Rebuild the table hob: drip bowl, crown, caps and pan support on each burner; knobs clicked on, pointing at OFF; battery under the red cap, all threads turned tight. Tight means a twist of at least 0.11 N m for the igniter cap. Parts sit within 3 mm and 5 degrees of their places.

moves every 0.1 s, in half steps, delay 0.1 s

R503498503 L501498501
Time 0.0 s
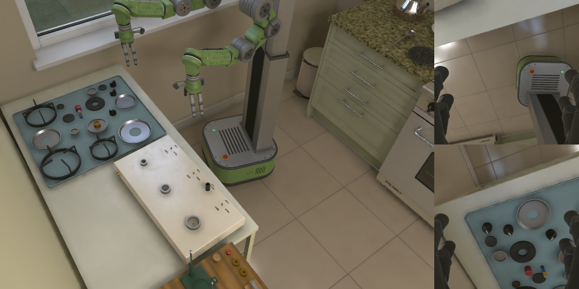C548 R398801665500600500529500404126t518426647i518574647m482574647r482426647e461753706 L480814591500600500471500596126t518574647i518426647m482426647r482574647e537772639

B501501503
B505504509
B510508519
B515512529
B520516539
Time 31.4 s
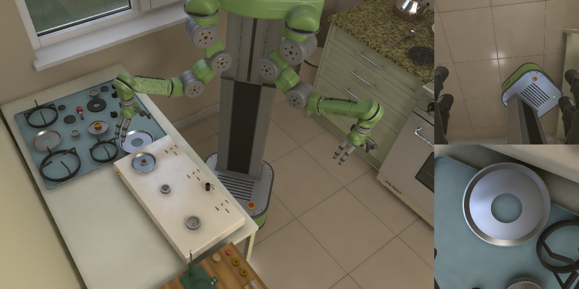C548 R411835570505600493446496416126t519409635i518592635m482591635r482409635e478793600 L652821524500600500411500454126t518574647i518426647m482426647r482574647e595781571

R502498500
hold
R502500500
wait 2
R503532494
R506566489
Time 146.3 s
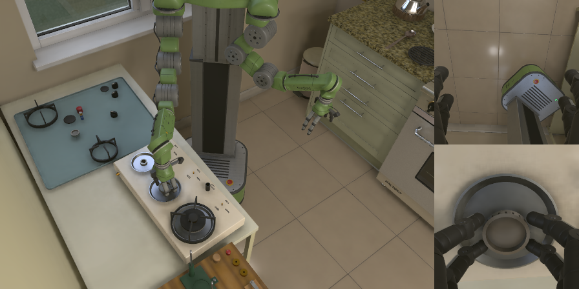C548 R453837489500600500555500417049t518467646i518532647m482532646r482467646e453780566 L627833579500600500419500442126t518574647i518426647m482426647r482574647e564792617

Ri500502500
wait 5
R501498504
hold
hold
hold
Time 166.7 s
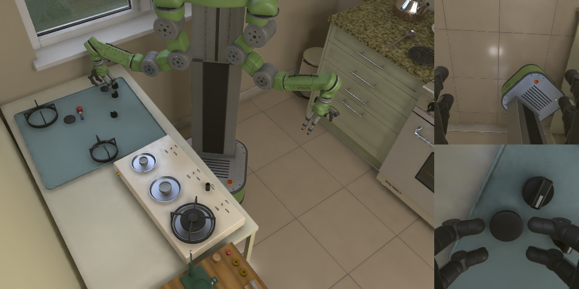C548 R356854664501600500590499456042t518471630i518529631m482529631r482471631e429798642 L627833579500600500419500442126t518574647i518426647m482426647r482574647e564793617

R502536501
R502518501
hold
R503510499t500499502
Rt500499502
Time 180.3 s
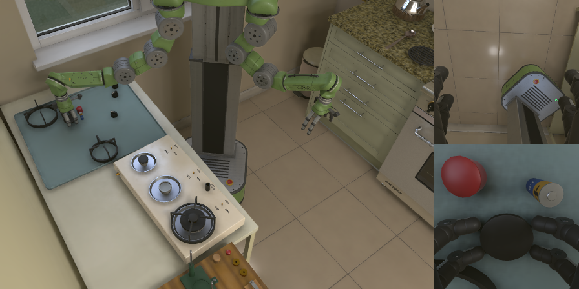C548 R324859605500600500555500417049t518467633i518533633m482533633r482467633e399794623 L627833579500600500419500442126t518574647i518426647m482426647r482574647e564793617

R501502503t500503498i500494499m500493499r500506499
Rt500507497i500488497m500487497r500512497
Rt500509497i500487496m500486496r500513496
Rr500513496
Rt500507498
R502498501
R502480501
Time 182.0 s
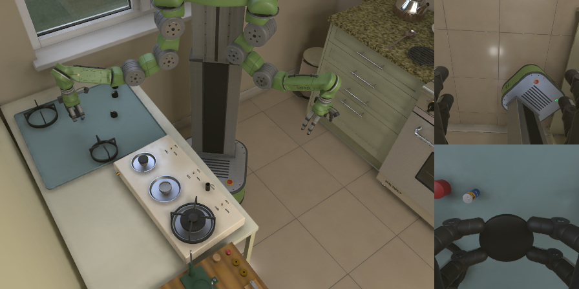C548 R342836589499600500555501417041t519471631i518528631m482529631r482471631e411793618 L627833579500600500419501442126t518574647i518426647m482426647r482574647e564793617

R586486426
R586486426
R588488426
R586486426
R586486426
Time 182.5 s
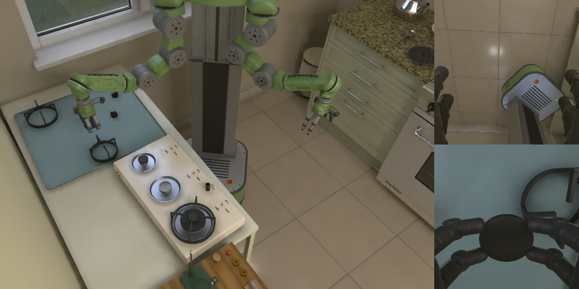C548 R364833569499600500555501417041t519471631i518528631m482529631r482471631e423794613 L627833579500600500419501442126t518574647i518426647m482426647r482574647e564793617

R586486426
R584486427
R584486427
R584486427
R586488428
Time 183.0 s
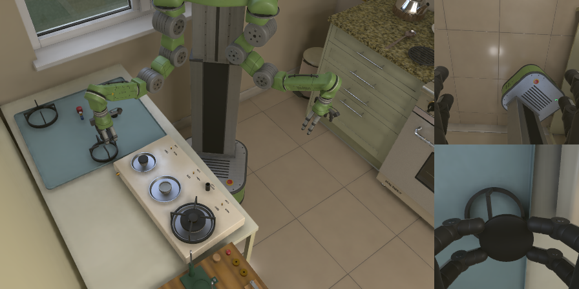C548 R387829549499600501555501416041t519471631i518528631m482529631r482471631e431794606 L627833579500600500419500442126t518574647i518426647m482426647r482574647e564793617

R586488428
R584486427
R584488427
R584492427
R584496427
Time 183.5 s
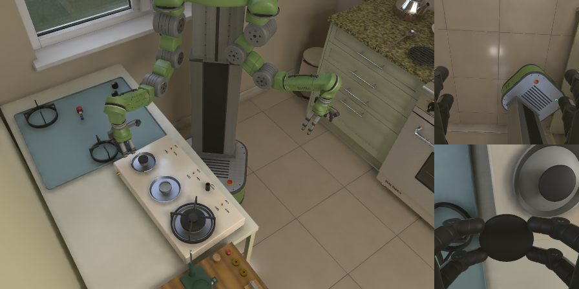C548 R410827529499600501555501417041t519471631i518528631m482529631r482471631e437792595 L627833579500600500419500442126t518574647i518426647m482426647r482574647e564793617

R584496427
R584496427
R584498427
R584500427
R584500427
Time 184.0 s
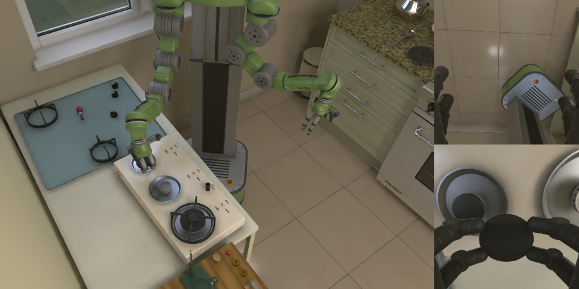C548 R432827508500600501555501417041t519471631i518528631m482529631r482471631e444790579 L627833579500600500419500442126t518574647i518426647m482426647r482574647e564793617

R581502428
R570508437
R557514450
R532510473
hold
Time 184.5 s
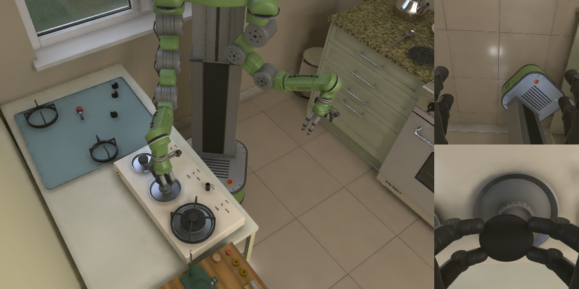C548 R453829491499600501555502417041t519471631i518528631m482529631r482471631e453783566 L627833579500600500419500442126t518574647i518426647m482426647r482574647e564793617

R495498503
hold
hold
R497498501498500499500
R497506501
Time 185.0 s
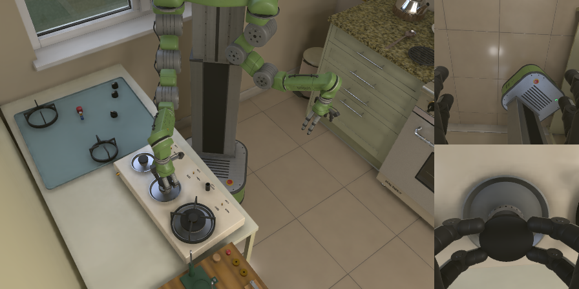C548 R454830489500600500555500417041t519471631i518528631m482529631r482471631e454782565 L627833579500600500419500442126t518574647i518426647m482426647r482574647e564793617

R495520503
R495528503
R497526503
R499522504
R499518504
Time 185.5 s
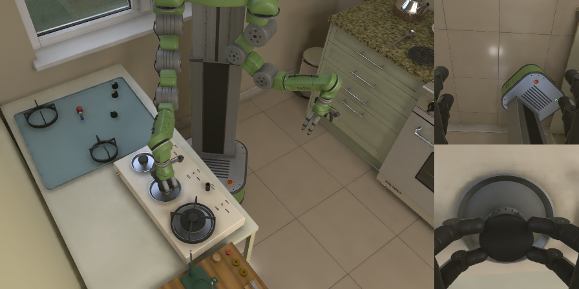C548 R453835489500600500555500417041t519471631i518528631m482529631r482471631e453784566 L627833579500600500419500442126t518574647i518426647m482426647r482574647e564793617

R499512502
hold
hold
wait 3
R496500505
hold
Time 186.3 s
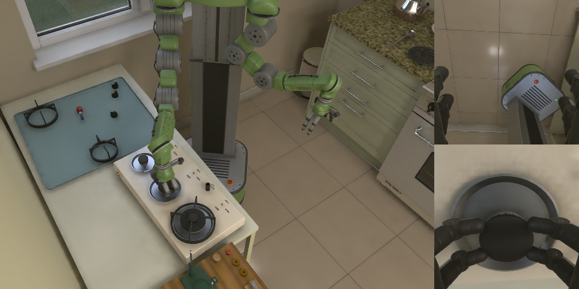C548 R453838489500600500555500417041t519471631i518528631m482529631r482471631e454785566 L627833579500600500419500442126t518574647i518426647m482426647r482574647e564793617

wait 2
Rt500503499i500494498m500493498r500507498
Rt500501500i500499500m500499500r500501500
Rt500499500i500501500m500501500r500499500
Rt500498500i500501500m500501500r500499500
Rt500498500i500502500m500502500r500498500
Rt500497501i500503500m500502500r500497500
R499488504t500496503i500505502m500505502r500496502
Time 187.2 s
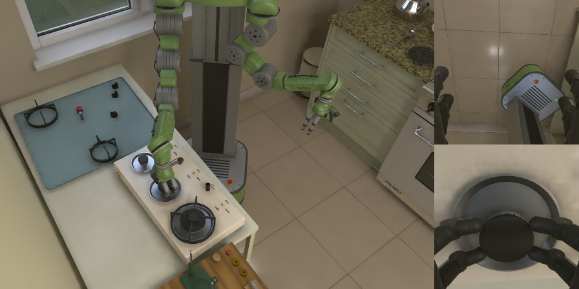C548 R453838489500600500555500417047t519468631i518531632m482531632r482468632e453785566 L627833579500600500419500442126t518574647i518426647m482426647r482574647e564793617

R499466504t500498502i500503502m500503502r500497502
R499446502r500499502
R499436502r500501500
R499446502m500499500r500501500
R497472501
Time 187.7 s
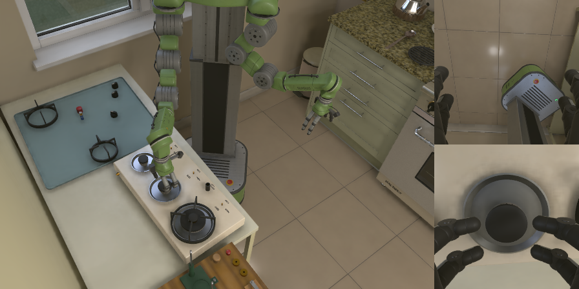C548 R453827489500600499555499417052t519466634i518535633m482535634r482466634e453783566 L627833579500600500419500442126t518574647i518426647m482426647r482574647e564793617

hold
hold
R499500504
B497498502
B489493510
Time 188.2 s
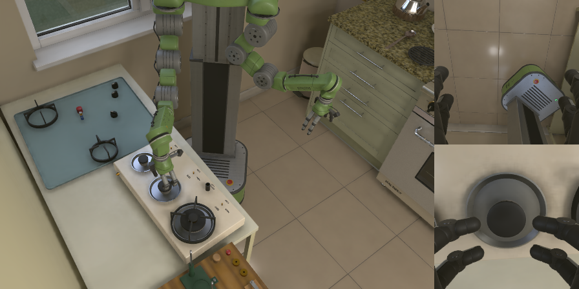C548 R453826489500600500555500417052t519466634i518535633m482534634r482466633e453781565 L627833579500600500419500442126t518574647i518426647m482426647r482574647e564793617

B477485521
B465477531
B456471539
B451467545
B449465547
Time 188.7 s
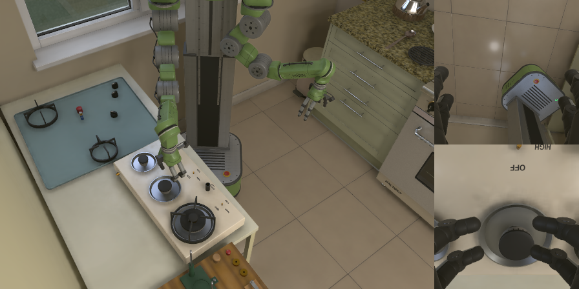C548 R461825502500600500563500423052t519466634i518535633m482534634r482466633e453782576 L625833609500600500425500434126t518574647i518426647m482426647r482574647e558793637

B450466546
B454469542
B461474537
B470480528
R501500498 B481488518
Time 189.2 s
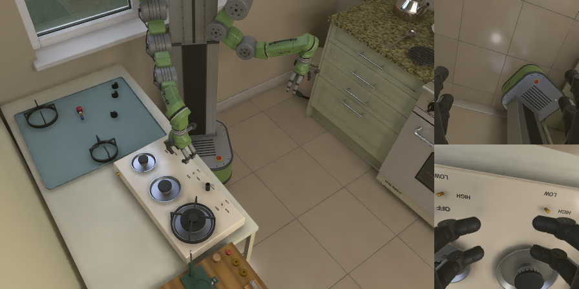C548 R469825523500600500575499433052t519466634i518535633m482534634r482466633e451781594 L614833654500600500436500423126t518574647i518426647m482426647r482574647e545793672

hold
hold
hold
hold
hold
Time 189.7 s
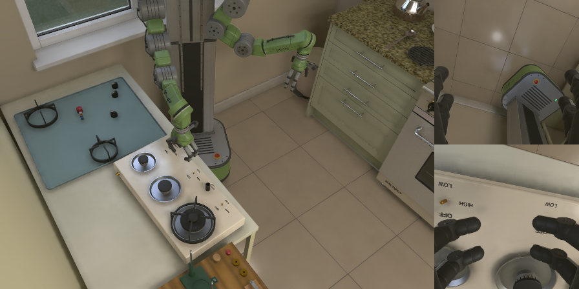C548 R471826524500600500576500435052t519466634i518535633m482534634r482466633e450781597 L614833658500600501438500422126t518574647i518426647m482426647r482574647e542793678

hold
hold
hold
hold
hold
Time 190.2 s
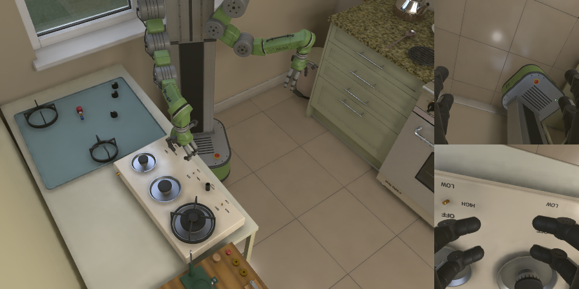C548 R470825525500600500576500435052t519466634i518535633m482534634r482466633e450781598 L613833659500600500438500422126t518574647i518426647m482426647r482574647e542793678

hold
Rt500498502i500502502m500502502r500498502
Rt500488509i500511509m500512509r500488509
Rt500476513i500525513m500526513r500474513
Rt500471510i500533510m500533510r500467510
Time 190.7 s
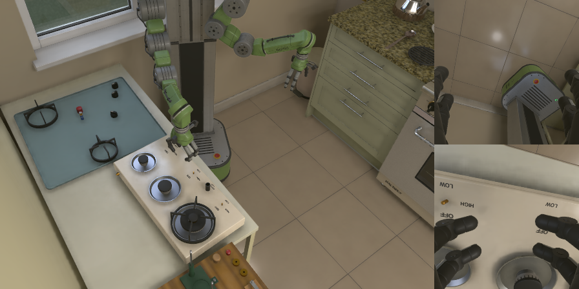C548 R470825525500600500576500435068t519458640i518542640m482542640r482458640e450781598 L613833659500600500438500422126t518574647i518426647m482426647r482574647e542793678

Rt500475504i500522505m500522505r500478505
Rt500483500i500514500m500514500r500486500
hold
hold
hold
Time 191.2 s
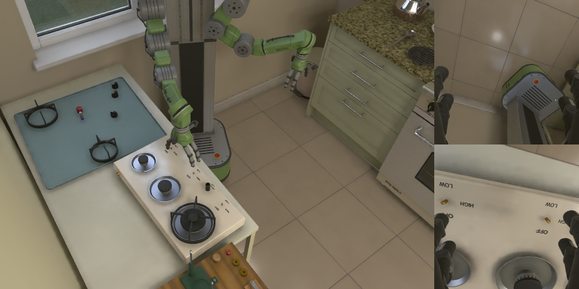C548 R470825525500600500576500435126t519426647i518573647m482573647r482427646e450781597 L613833659500600500438500422126t518574647i518426647m482426647r482574647e542793678

R492498504t500501500i500499500m500499500r500501500
R463500518500498500500t500509500i500493500m500494500r500507500
R427500535500496500500t500513500i500488500m500488500r500512500
R405500546500494500500t500511500i500488500m500488500r500512500
R397500548500494500500t500508500i500489500m500489500r500511500
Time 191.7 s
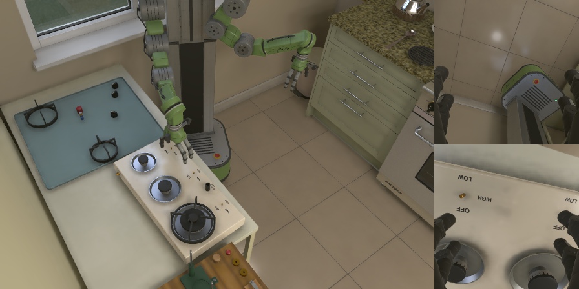C548 R461826529500600499577499436111t519436647i518564647m482564647r482436647e446786601 L613833659500600500438500422126t518574647i518426647m482426647r482574647e542793678

R394502551500494500500t500506500i500488500m500489500r500512500
R395502549502492501500t500505500i500488500m500489500r500512500
R395502549502492501500t500505500i500489500m500489500r500511500
R395502549502492501500t500507500i500495500m500489500r500510500
R393502550502492501500t500508500i500495500m500495500r500505500
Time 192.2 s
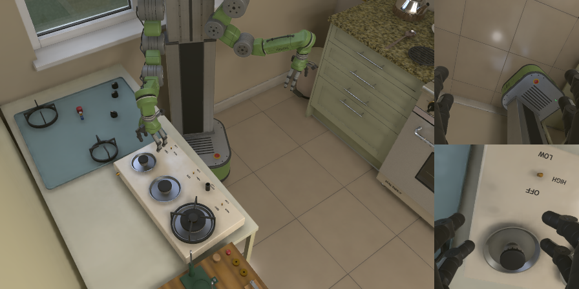C548 R433826542501600499581499442085t519446647i518547647m482548647r482453647e433792613 L613833659500600500438500422126t518574647i518426647m482426647r482574647e542793678

R393502550502492501500t500509500i500495500m500496500r500504500
R395502549502492501500t500498500i500498500
R395504549502492501500t500502500i500492499m500490499r500510499
R395506549502492501500t500500499i500499500m500499500r500501500
R397506548502492501500t500505500
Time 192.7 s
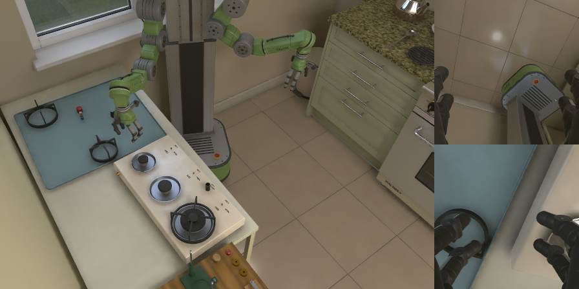C548 R406827555501600499585499448072t519452647i518540646m482539646r482462646e422793624 L613833659500600500438500422126t518574647i518426647m482426647r482574647e542793678

R398504549502492501500t500501500i500501500m500503500r500497500
R398504549502492501500t500504500i500501500m500502500r500498500
R397506551501492503500
R398506549499492502500
R397504548500490500500
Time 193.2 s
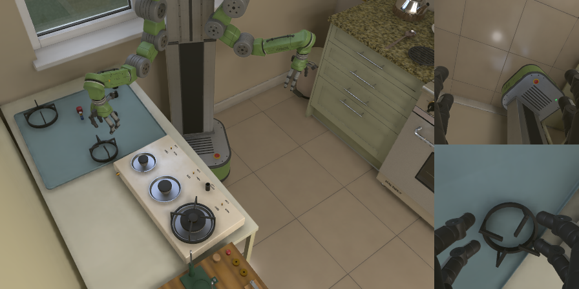C548 R378829568500600500589499454068t519457646i518541647m482542647r482459647e413792631 L613833659500600500438500422126t518574647i518426647m482426647r482574647e542793678

R397504548502490501500
R398504549501492503500
R398504549501492503500
R398504549499492502500
R398504549499492502500
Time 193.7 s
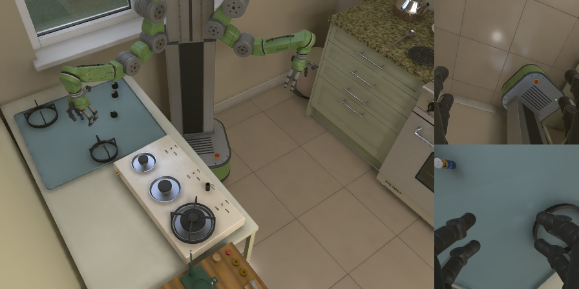C548 R351830580501600500593499462068t519458646i518542647m482542647r482459647e402791634 L613833659500600500438500422126t518574647i518426647m482426647r482574647e542793678

R397504551501492503500
R398504549502492501500
R398504549499494502500
R398504549499494502500
R400504550501492503500
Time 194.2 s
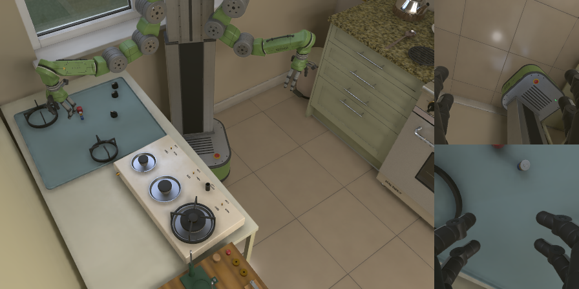C548 R323832593501600500595499469068t519458646i518542647m482542647r482459647e387787635 L613833659500600500438500422126t518574647i518426647m482426647r482574647e542793678

R401502548501492503500
R398502549499494502500
R399502547499494502500
R411502541
R427502535499496504500
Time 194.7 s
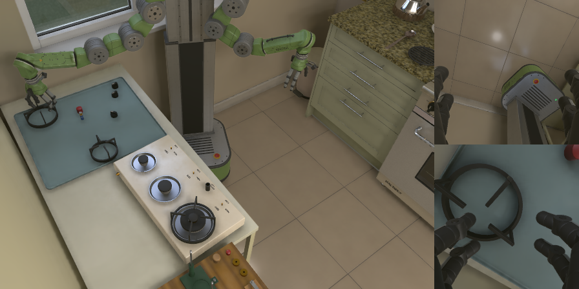C548 R296834606502600500597498475068t519458646i518542647m482542647r482459647e367776637 L613833659500600500438500422126t518574647i518426647m482426647r482574647e542793678

R459500520
Re487454501
Re497464498
R503498499
hold
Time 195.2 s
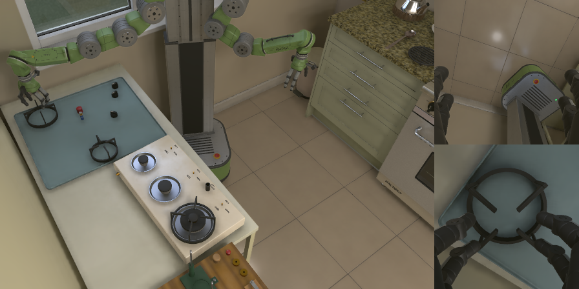C548 R289834609500600500597500476068t519458646i518542647m482542647r482459647e360769638 L613833659500600500438500422126t518574647i518426647m482426647r482574647e542793678

hold
hold
hold
R504496501
R507496500
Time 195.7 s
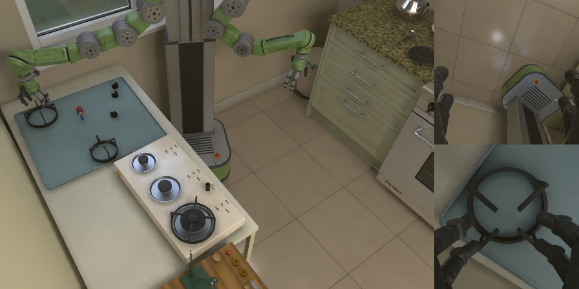C548 R288834609500600500597500476068t519458646i518542647m482542647r482459647e360769638 L613833659500600500438500422126t518574647i518426647m482426647r482574647e542793678

hold
hold
hold
R502522504
R501544503
R502548501
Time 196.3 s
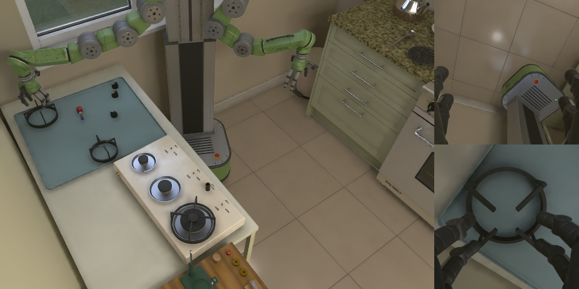C548 R289835609500600500597500476068t519458646i518542647m482542647r482459647e361770638 L613833659500600500438500422126t518574647i518426647m482426647r482574647e542793678

R500534500
R502520501
hold
hold
hold
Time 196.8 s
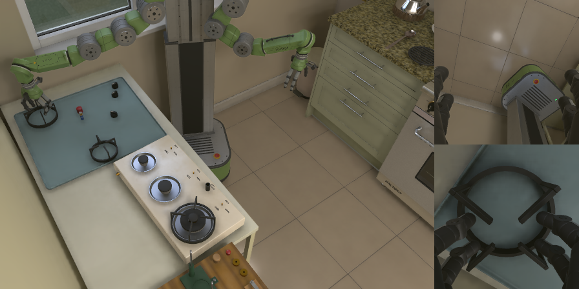C548 R289844609500600500597500476068t519458646i518542647m482542647r482459647e360771637 L613833659500600500438500422126t518574647i518426647m482426647r482574647e542793678

Rt500506500i500494500m500494500r500506500
Rt500511500i500489500m500489500r500511500
Rt500512500i500488500m500488500r500512500
Rt500512500i500488500m500488500r500512500
R503498502t500501500i500496500m500495500r500501500
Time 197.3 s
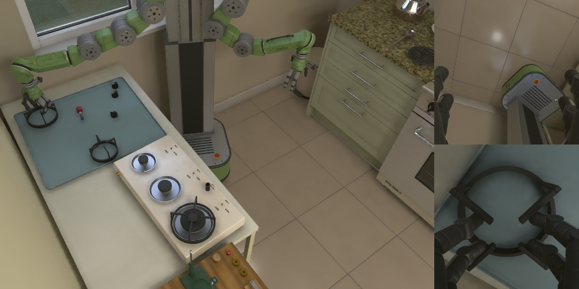C548 R289844609500600500597500476048t519468647i518532647m482532647r482468647e360771637 L613833659500600500438500422126t518574647i518426647m482426647r482574647e542793678

Rt500514496i500479494m500479494r500521494
Rt500529489i500460482m500459482r500541482
Rt500539481i500449470m500449470r500553469
Ri500450472m500450472r500551471
Rt501536483
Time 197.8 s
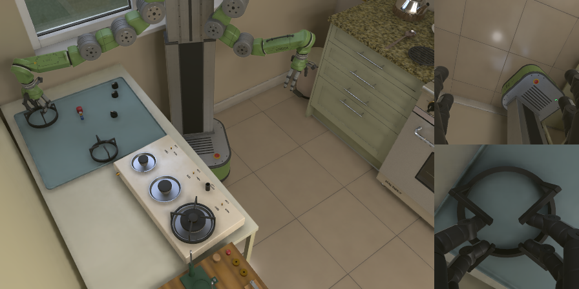C548 R289844609500600500597500476040t517472645i518528646m482529646r482471646e360771637 L613833659500600500438500422126t518574647i518426647m482426647r482574647e542793678

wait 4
R501492503
hold
hold
hold
R506474495
R513458485
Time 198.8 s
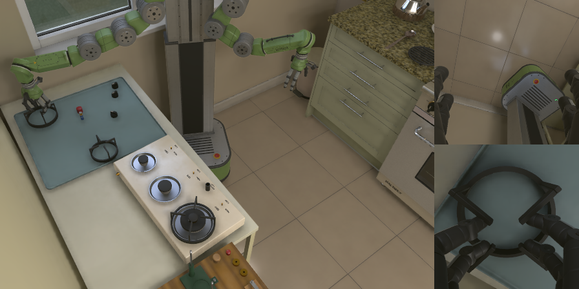C548 R289844609500600500597500476040t517472645i518528646m482529646r482472646e360771637 L613833659500600500438500422126t518574647i518426647m482426647r482574647e542793678

R525452467
R536458455
R527472465
Ri499451472m499451472r499549472
R503496502i499451472m499451472r499549472
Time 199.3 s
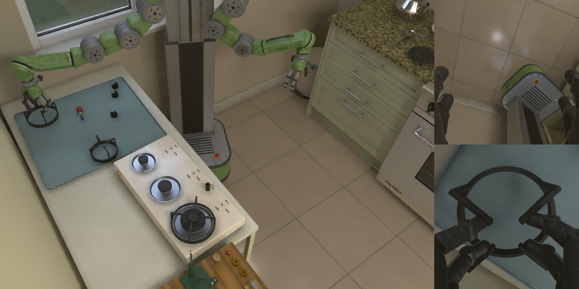C548 R294835601499600500597501476040t517472645i518528646m482529646r482472646e364773634 L613833659500600500438500422126t518574647i518426647m482426647r482574647e542793678

Ri499451472m499451472r499549472
Ri499451472m499451472r499549472
Ri499451472m499451472r499549472
Ri498451472m498451472r498549472
Ri498451472m498451472r498549472
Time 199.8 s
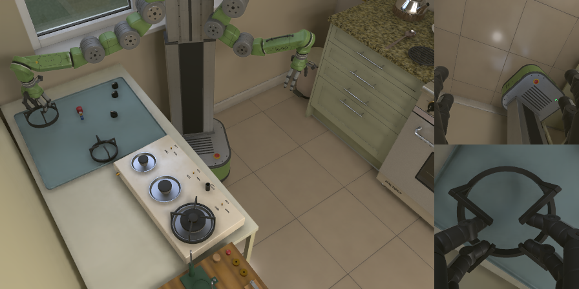C548 R294835601500600500597500476040t517472645i518528646m482529646r482472646e364773634 L613833659500600500438500422126t518574647i518426647m482426647r482574647e542793678

R502496501i498451472m498451472r498549472
Ri498451472m498451472r498549472
R503496502i498451472m498451472r498549472
Ri498451472m498451472r498549472
Ri498451472m498451472r498549472
Ri498451472m498451472r498549472 B503502496
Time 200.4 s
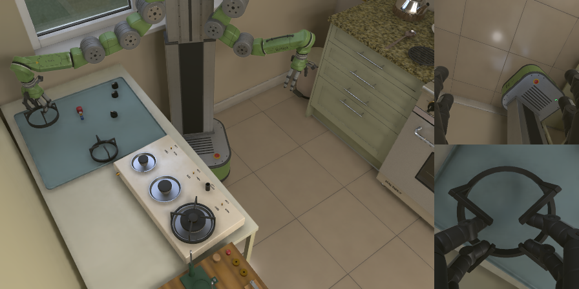C548 R295835601500600500597500476040t517472645i518528646m482529646r482472646e365773634 L613833659500600500438501422126t518574647i518426647m482426647r482574647e542793678

Ri498451472m498451472r498549472 B510507485
Rt503534484i498451472m498451472r498549472 B522515470
Ri498451472m498451472r498549472 B534523455
Ri498451472m498451472r498550472 B544528443
Ri498451472m498451472r498549472 B550532435
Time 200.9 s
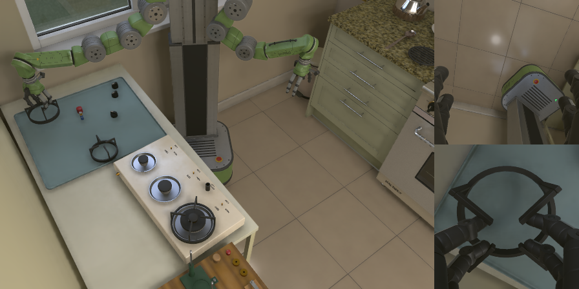C548 R294835610500600499595499469040t517472645i518528646m482529646r482471646e367773636 L616832642501600500432500427126t518574647i518426647m482426647r482574647e548793666

Ri497451472m497451472r497549472 B553533432
Ri497451472m497451472r497549472 B552533432
Ri497451472m497451472r497549472 B549530435
Ri497451472m497451472r497549472 B542527443
R498498506i497451472m497451472r497549472 B533521456
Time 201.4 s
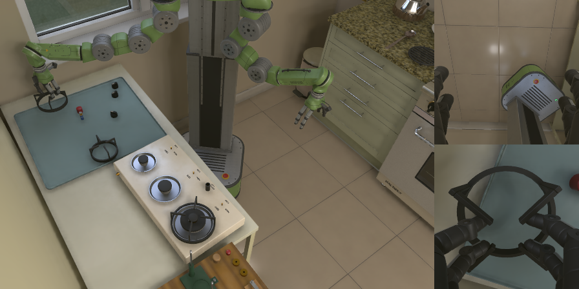C548 R300835629500600500584500446040t518472645i518528646m482529646r482471646e376773639 L620833583500600501416500446126t518574647i518426647m482426647r482574647e558793624

Ri497451472m497451472r497549472 B522515470
Ri497451472m497451472r497549472 B510507486
Ri497451472m497451472r497549472
Ri497451472m497451472r497549472
Ri497451472m497451472r497549472
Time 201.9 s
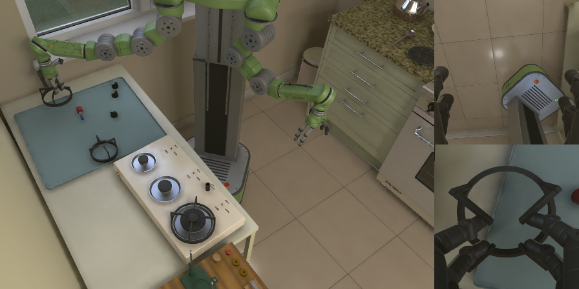C548 R303835638500600500579500439040t518472645i518528646m482529646r482471646e380773640 L617833561500600501411501454126t518574647i518426647m482426647r482574647e560793608

Ri497451472m497451472r497549472
Ri497451472m497451472r497549472
Ri497451472m497451472r497549472
Ri497451472m497451472r497549472
Ri497451472m497451472r497549472
